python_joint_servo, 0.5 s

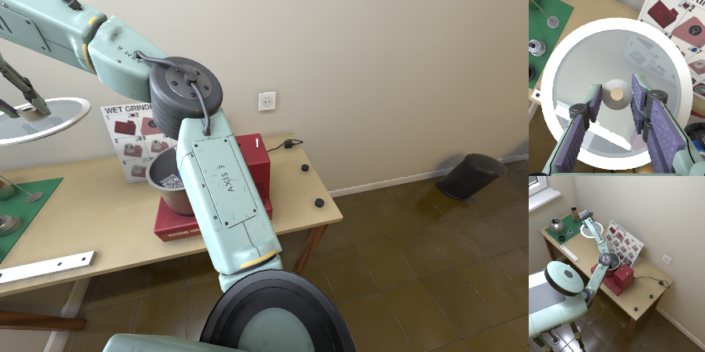R joints -27 119 -70 65 91 -103 -132, 517 552 1180, 28 30 -91, 74 -68 0, 34. Torso joints 616. Base. Head 8 47. Camera 235 11 1345, 68 9 -73, 14 -99 0
arm.servo_j([-0.468, 2.083, -1.222, 1.141, 1.588, -1.804, -2.301])
arm.gripper.move(0.034)
torso.move(0.616)
base.move(0.000, 0.000, 0.000)
head.move(0.139, 0.821)

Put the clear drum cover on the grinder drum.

arm.servo_j([-0.116, 2.031, -1.024, 1.504, 1.695, -1.849, -2.261])
arm.gripper.move(0.023)
torso.move(0.617)
head.move(0.140, 0.820)
